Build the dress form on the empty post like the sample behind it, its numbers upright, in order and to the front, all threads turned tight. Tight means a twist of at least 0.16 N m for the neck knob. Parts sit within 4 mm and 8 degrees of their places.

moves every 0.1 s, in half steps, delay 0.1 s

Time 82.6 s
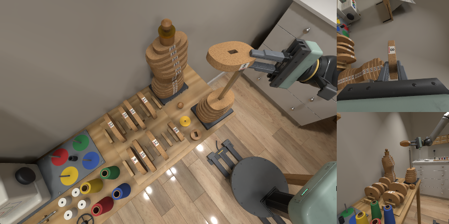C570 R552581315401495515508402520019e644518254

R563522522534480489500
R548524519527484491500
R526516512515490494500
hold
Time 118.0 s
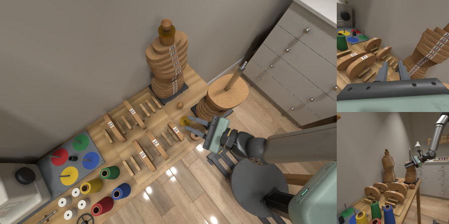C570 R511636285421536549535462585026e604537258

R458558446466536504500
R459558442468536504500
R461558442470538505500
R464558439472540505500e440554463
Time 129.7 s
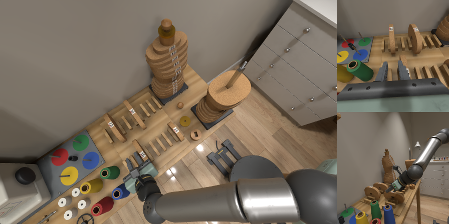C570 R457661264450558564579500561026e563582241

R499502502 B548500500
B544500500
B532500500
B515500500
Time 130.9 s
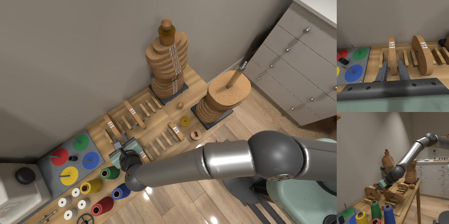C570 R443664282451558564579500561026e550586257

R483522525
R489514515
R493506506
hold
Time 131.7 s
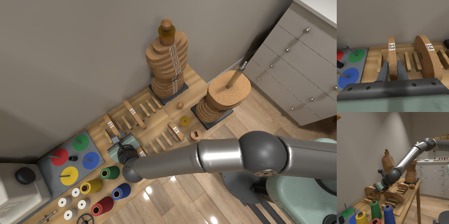C570 R440668286450558564579500562019e549592258

hold
R500494500
R500472500
R500448500
R500442500
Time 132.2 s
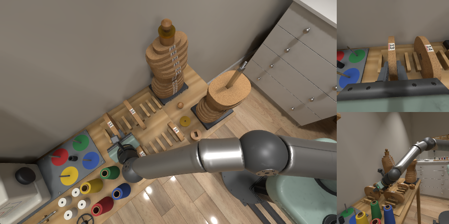C570 R440663286450558564579500562019e550588259

R500452500
R500472500
hold
hold
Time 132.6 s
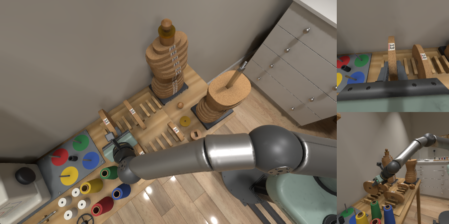C570 R441655286450559564579500562019e551583259

R500500500500500502500
hold
B495500500
B483500500
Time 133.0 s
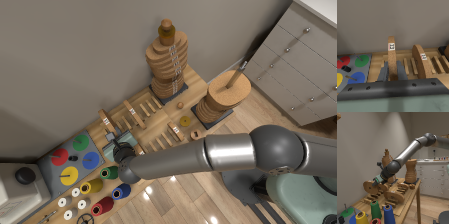C570 R441655286450558564579500562019e552583259

B467500500
B456500500
B452500500
B457500500
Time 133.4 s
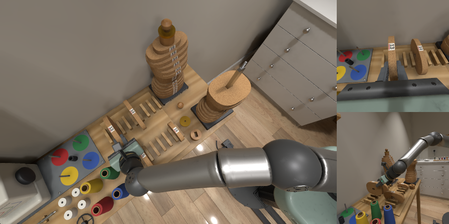C570 R450655274450558564579500562019e563583245

B469500500
B485500500
hold
hold
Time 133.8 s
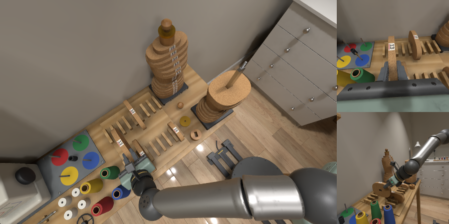C570 R457655264450558564579500562019e568583238

hold
hold
hold
R503466503513490503500
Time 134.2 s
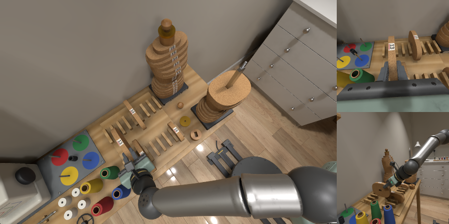C570 R457655265450558564579500562019e568583238

R508432506526480504500
R519412512530476505500
R530412521534476504500
R544414530537476501500
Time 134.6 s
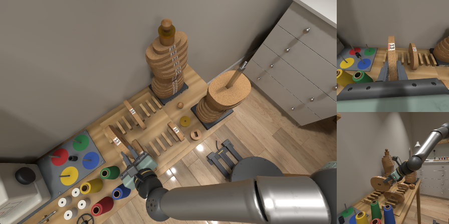C570 R460640267438544565569490572019e574566238

R554420536539476501500
R562428542539478499500
R566432543536480497500
R568436543536480497500
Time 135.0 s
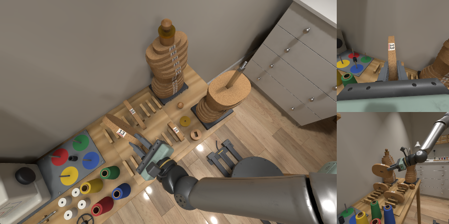C570 R474621276425523562553464577019e586548239

R569438545536480495500
R570440543534480496500
R574442542534482498500
R574444542534482496500
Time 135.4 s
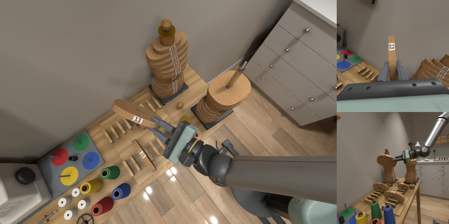C570 R488609285418511556542445573019e599535243

R574446542534482496500
R576446541534482496500
R577448539534482496500
R579450538532482496500
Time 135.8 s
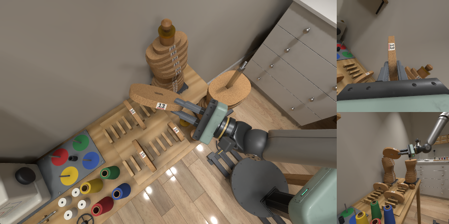C570 R506597294411501545530426561019e614526247

R581454538532482494500e558472502
R581456536532482494500
R583458535532484494500
R588464538532484494500
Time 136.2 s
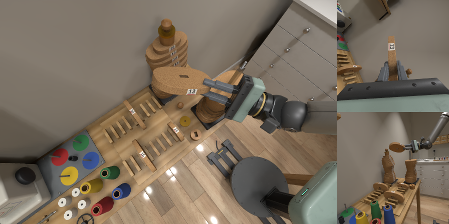C570 R527586303405495530518411542019e627520247

R587470536532482494500
R589480536531482492500
R592490537533482490500
R592502537533482490500
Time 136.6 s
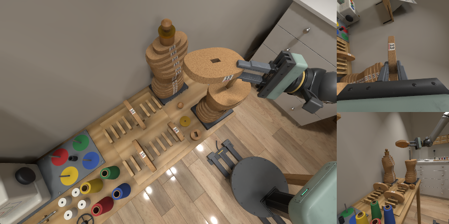C570 R545582310402495518509403523019e637518249

R587512536531482490500
R576516533525484492500
R560516525519488493500
R530512515511494495500
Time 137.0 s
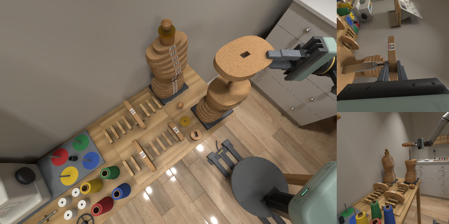C570 R563584317400500505500400503019e640519255

R508504506
hold
hold
R498522500
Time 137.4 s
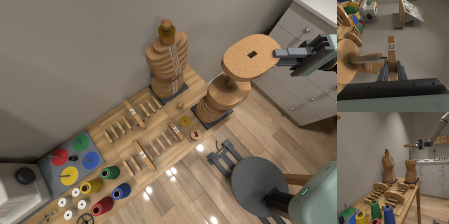C570 R566586319400502503498400500019e640519256

R498546500e470518530
R498552500
R498548499
R500548500
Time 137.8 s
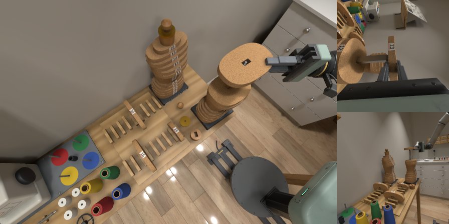C570 R565597319400501503499400500019e634523263

R500554500
R500568500
R500578500500500500510
R500568500500500500507
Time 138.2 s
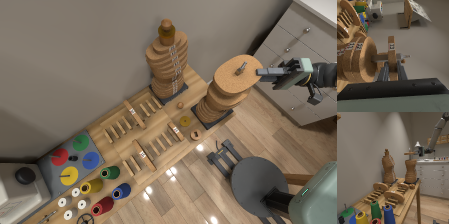C570 R565610319400501503499400500030e627531273

R500548500
R500524500
R500508500
hold
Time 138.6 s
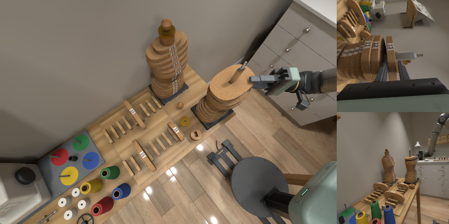C570 R565617319400501503499400500027e625535278

hold
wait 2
R534498498
R560492493496500501500e520492499
R528466481486502503500
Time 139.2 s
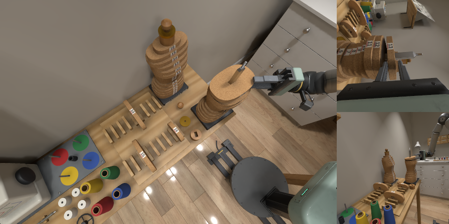C570 R573616318400501504499400503026e627534278

R473442467474506504500
R435448460470508503500
R415466465470512503500
R406482468468514504500
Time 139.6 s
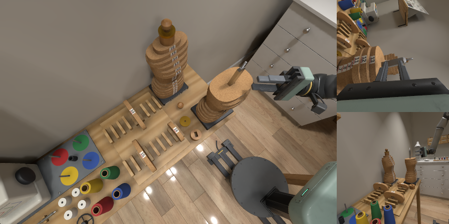C570 R557606310401500511503403525026e629526265

R406494468470516503500
R406504469469520501500
R406512468467522502500e461502468
R408522467466522502500e454508470
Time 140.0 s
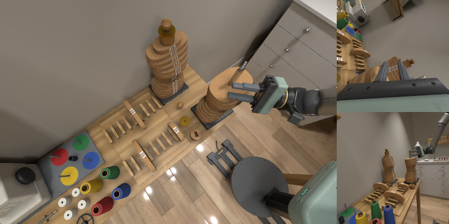C570 R539606303403502523509411544026e623525258

R408532471465524500500
R411538474463528499500
R416544477463528499500
R420550485465528500500
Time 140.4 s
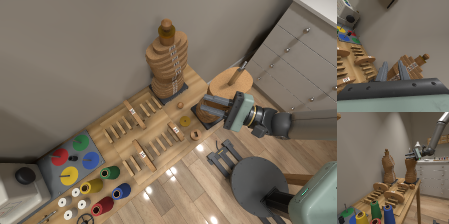C570 R519614297409511540520427565026e612529253

R421556490465530500500
R424560492465532500500
R427562495465532500500
R430564499466530502500
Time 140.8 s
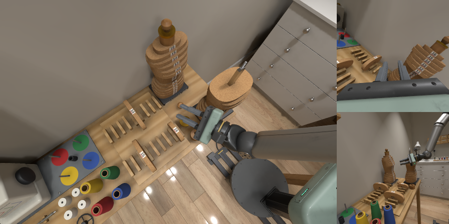C570 R502627296420523556537446575026e598539252

R430566499466530502500e437556487
R430566501466530502500
R432566500466530504500
R435568504467530506500
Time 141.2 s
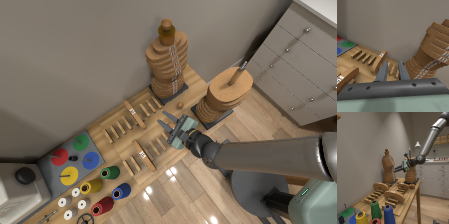C570 R485644296435539565559471576026e585552250

R435568502467530506500
R436568501465528507500
R440566500465526507500
R451558500470524505500
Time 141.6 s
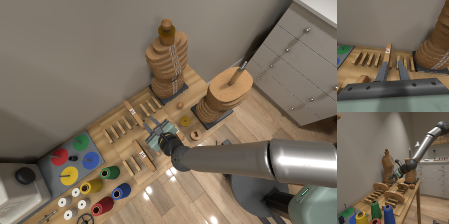C570 R471659296447554566575493566026e575570251

R461546499476518504500
R480524501486510503500
hold
hold
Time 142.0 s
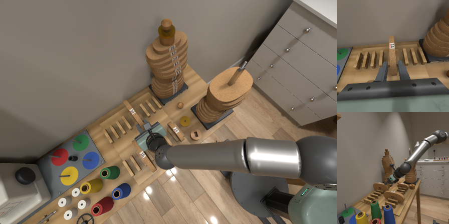C570 R467663296451559564579500561026e572580253

R500500500
R499504502
R491512513
R481522525
